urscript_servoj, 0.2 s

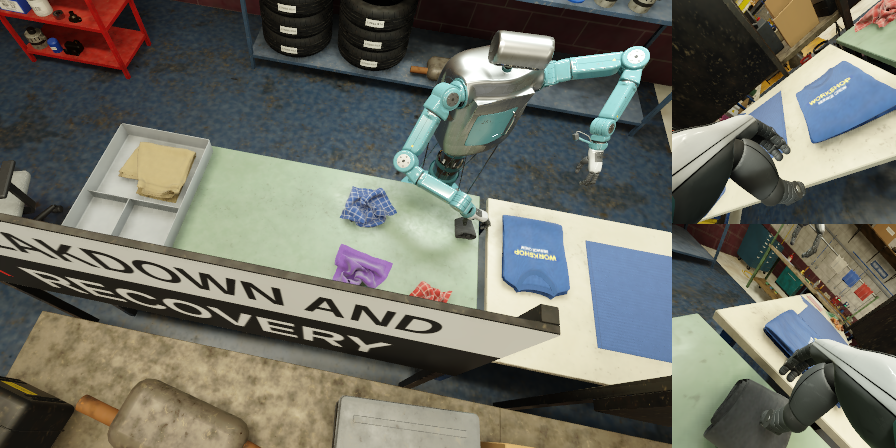R joints 36 43 -39 96 75 -60 -38, 476 -189 66, 4 7 -100, 43 90 8, 57, tips 15 11 124, 21 83 126, 4 83 125. L joints -35 123 25 125 61 -37 67, 462 279 223, 0 0 -100, -98 19 0, 44, tips 15 -18 124, 21 -76 125, 4 -76 126. Torso joints 355. Base. Camera 1024 -1097 1585, -42 19 -89, 32 95 5
servoj([0.6249, 0.7565, -0.6890, 1.6806, 1.3135, -1.0480, -0.6582]) # right
rq_move(104) # right
set_thumb([0.015, 0.011, 0.124]) # right
set_index([0.021, 0.083, 0.126]) # right
set_middle([0.004, 0.083, 0.125]) # right
servoj([-0.6151, 2.1508, 0.4426, 2.1813, 1.0705, -0.6413, 1.1659]) # left
rq_move(139) # left
set_thumb([0.015, -0.018, 0.124]) # left
set_index([0.021, -0.076, 0.125]) # left
set_middle([0.004, -0.076, 0.126]) # left
set_torso([0.355])
set_base([0.000, 0.000, 0.0000])

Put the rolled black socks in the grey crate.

servoj([0.6246, 0.7881, -0.6715, 1.7144, 1.3364, -1.0643, -0.6476]) # right
rq_move(80) # right
set_thumb([0.015, 0.004, 0.124]) # right
set_index([0.021, 0.089, 0.126]) # right
set_middle([0.005, 0.089, 0.125]) # right
set_thumb([0.015, -0.017, 0.124]) # left
set_index([0.021, -0.075, 0.125]) # left
set_middle([0.004, -0.076, 0.125]) # left
